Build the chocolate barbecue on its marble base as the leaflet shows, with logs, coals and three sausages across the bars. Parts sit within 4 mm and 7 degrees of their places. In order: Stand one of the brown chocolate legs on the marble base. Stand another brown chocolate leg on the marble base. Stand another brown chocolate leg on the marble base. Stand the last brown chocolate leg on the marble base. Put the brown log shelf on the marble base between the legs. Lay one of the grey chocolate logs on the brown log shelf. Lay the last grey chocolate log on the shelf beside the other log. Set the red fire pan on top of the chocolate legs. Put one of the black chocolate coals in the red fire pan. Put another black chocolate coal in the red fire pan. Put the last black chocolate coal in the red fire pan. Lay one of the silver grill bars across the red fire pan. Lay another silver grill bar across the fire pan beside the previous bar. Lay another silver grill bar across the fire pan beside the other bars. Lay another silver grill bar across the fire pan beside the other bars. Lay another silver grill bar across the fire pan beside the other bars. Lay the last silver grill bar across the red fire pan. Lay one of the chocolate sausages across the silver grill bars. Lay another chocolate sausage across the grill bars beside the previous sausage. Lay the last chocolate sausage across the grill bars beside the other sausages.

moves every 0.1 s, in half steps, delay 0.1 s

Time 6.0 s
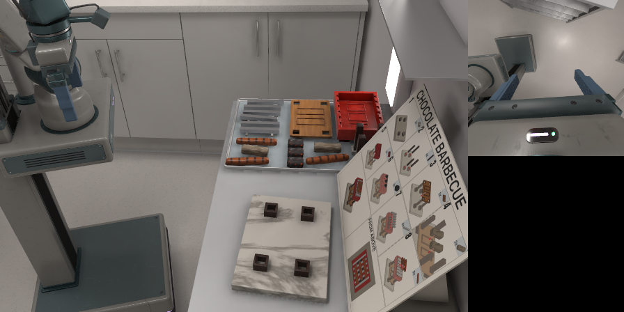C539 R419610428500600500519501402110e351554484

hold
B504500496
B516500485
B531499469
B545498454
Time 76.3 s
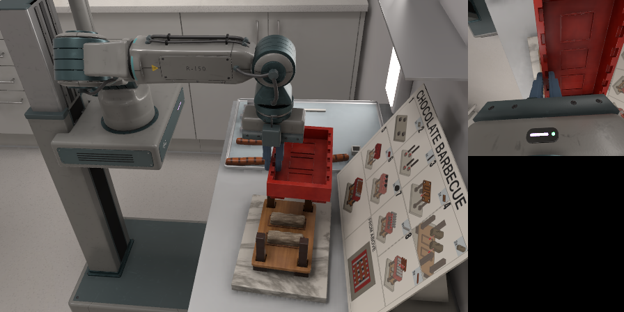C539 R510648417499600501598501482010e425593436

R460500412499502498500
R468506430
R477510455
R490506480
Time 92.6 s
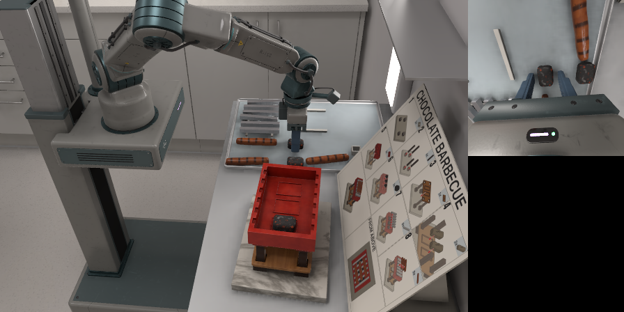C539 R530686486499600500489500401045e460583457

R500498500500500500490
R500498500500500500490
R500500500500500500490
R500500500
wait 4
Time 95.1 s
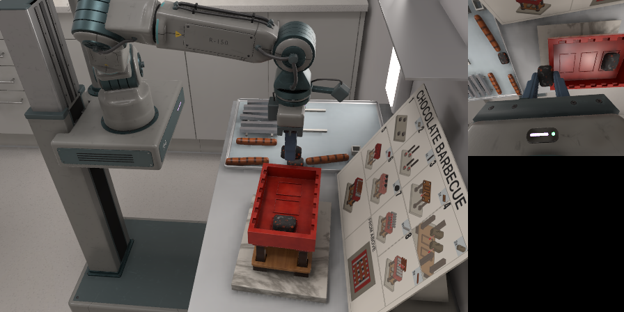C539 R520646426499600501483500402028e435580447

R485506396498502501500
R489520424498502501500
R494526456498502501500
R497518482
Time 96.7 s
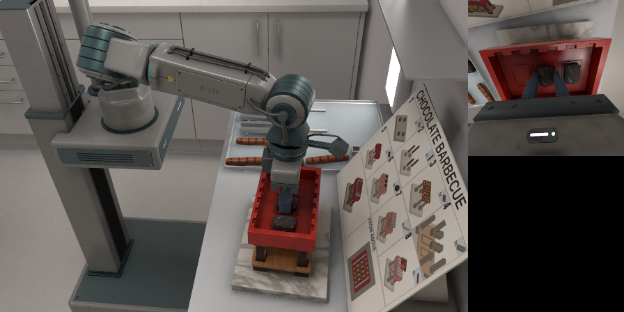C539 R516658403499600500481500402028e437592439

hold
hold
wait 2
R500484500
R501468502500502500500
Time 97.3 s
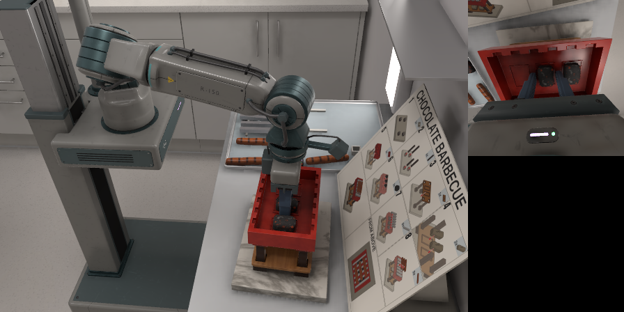C539 R516659403499600500481500402038e437592439

R502456514500514500500
R504456530500526500500
R509464547500534500500
R511476559500536500462
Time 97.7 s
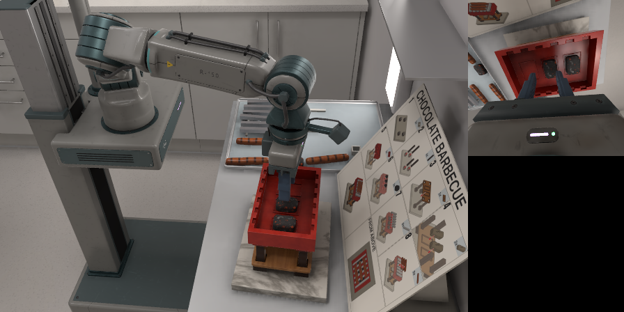C539 R517650407499600500469500405038e437588442

R512488569500538500500e501458531
R513498575500538500500
R515504581500536500500
R515508581502534499500
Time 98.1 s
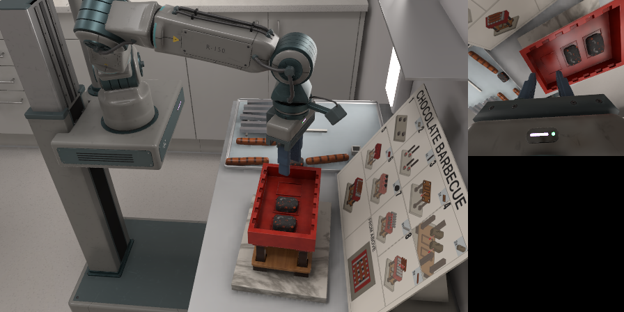C539 R519648421499600500445499417038e437580448

R513508575502536499500
R512510569500536500500
R511512568500538500500
R510514566500538500500
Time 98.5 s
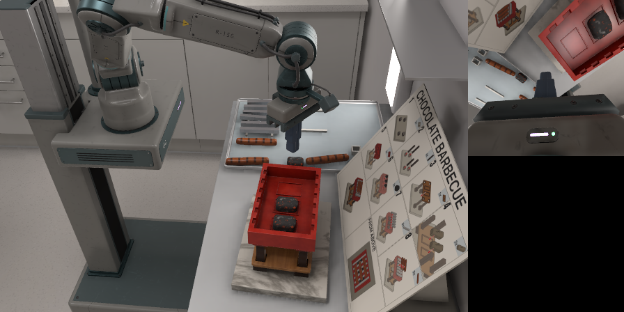C539 R523650438499600500423499436000e439573455

R512516565502536499500
R511518561502536499500
R510522557500538500500
R509526554500538500500
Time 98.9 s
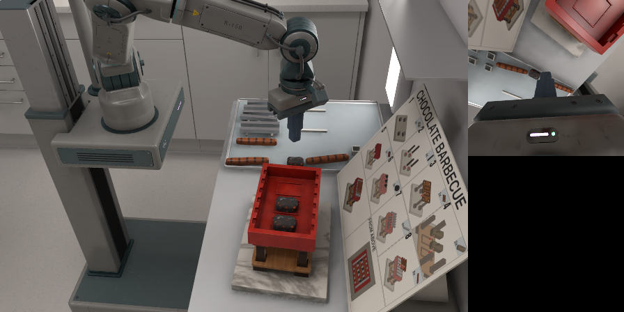C539 R525654450499600500410499456000e441570459

R510532549500536500500
R509536545500536500500
R506542542500536500500
R507550540500538500500e526498518
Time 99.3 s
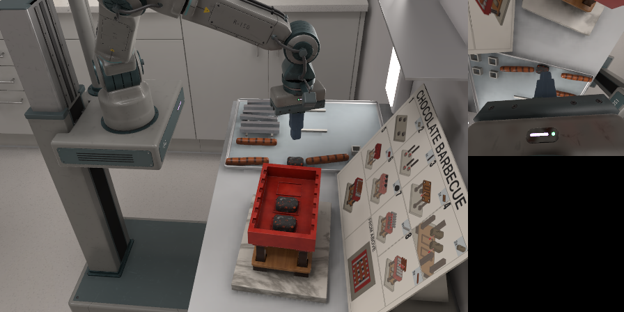C539 R526661460499600500402499481000e445568463

R506560534500536500500e529508506
R506564527500534500500e526520488
R503556518502526499500e520522484
R500540508502518499500e514516492
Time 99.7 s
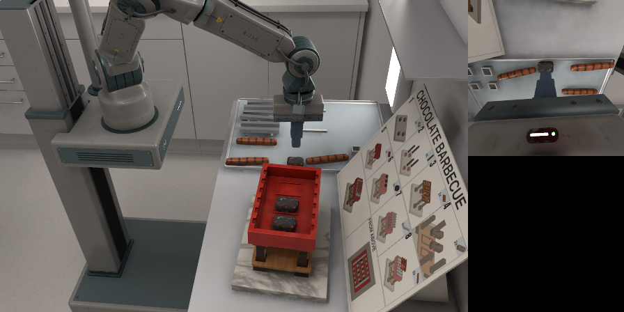C539 R528673466499600500400499506000e451570464

R501520504e508506498
Re502502499
hold
hold
R498510501e502506493
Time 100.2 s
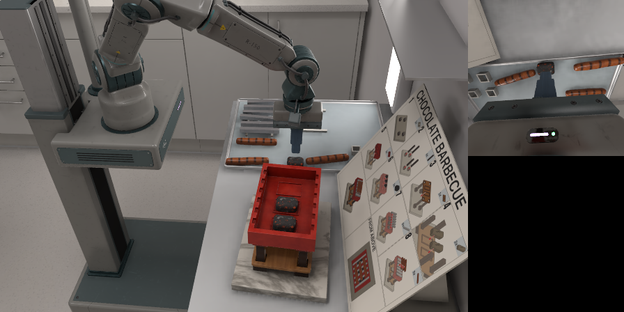C539 R528677467499600501401499511000e453572463

R499520502500502500500e504514486
R501528502e505520482
R501528502500502500500e508520483
R501526502e507516488
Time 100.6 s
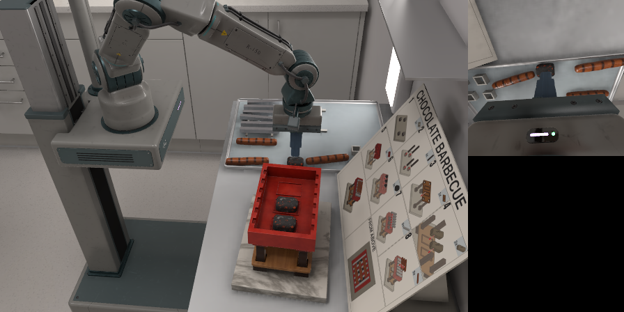C539 R528680467499600501401499512000e454575461

R498520501e506510492
R492512500e499502498
R484506502e492494500
R480506502e488492501
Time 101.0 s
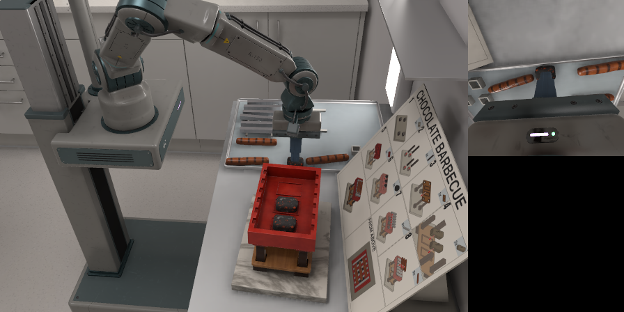C539 R527684467499600501401499513000e454577459

R480504504500500500500e487494499
R486496502
R494488500501500502540
R501480498501500502540
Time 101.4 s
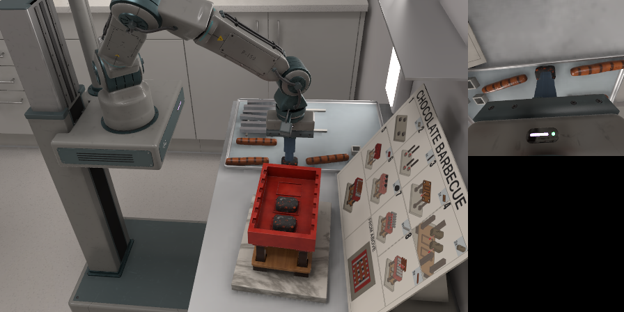C539 R524683468500600500401499513000e452575459

R503476497500500500540
R505476496500500500515
R505478496
R503486497
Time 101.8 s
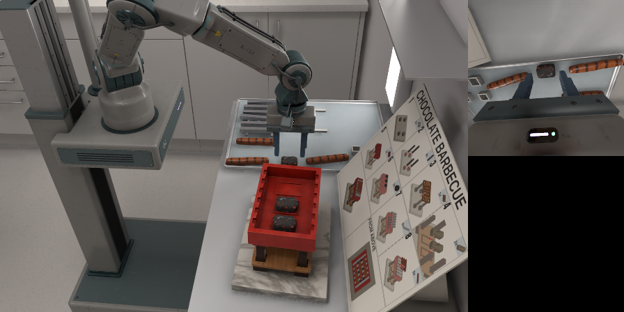C539 R524679467499600500401499513051e450574460

hold
hold
hold
R499508502
R497518505500502500500
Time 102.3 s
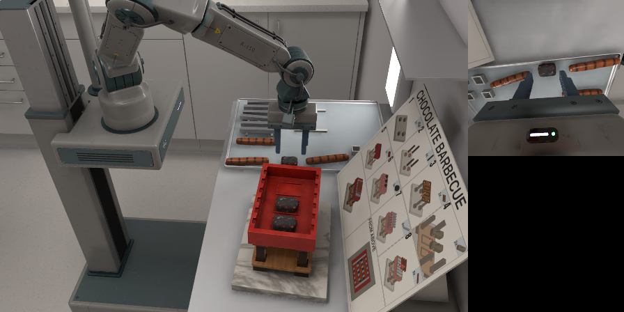C539 R525677467499600500401499513051e450573460

R497532505
R497538503
R499536502500502500500
R500526500
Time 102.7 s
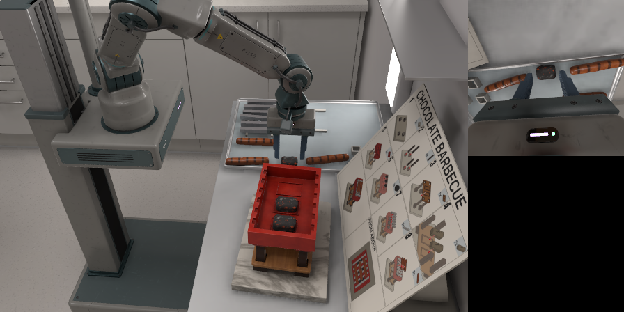C539 R524683468499600500401499514051e452575459

R500514500
hold
hold
R500500500499500498460
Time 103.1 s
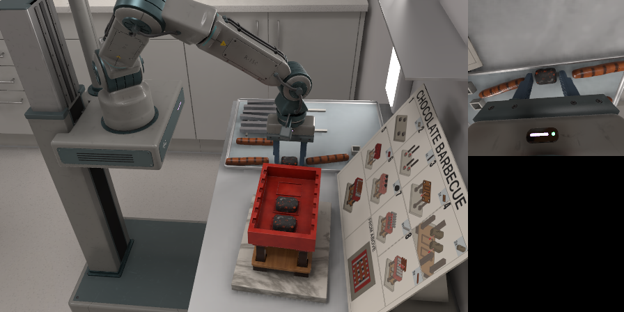C539 R524687468499600500401499515051e453577459

R500500500500500500460
R498498501500500500460
hold
R500500500
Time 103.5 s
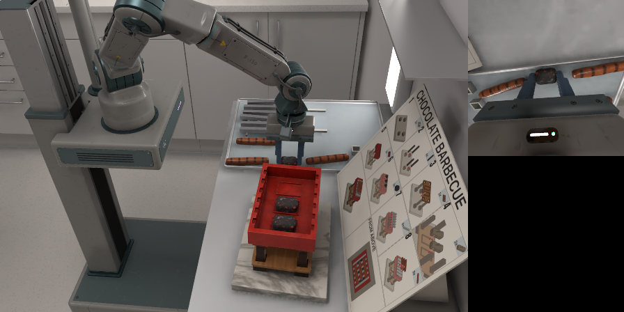C539 R524686468499600500401499515040e453577459

hold
hold
hold
R500484500
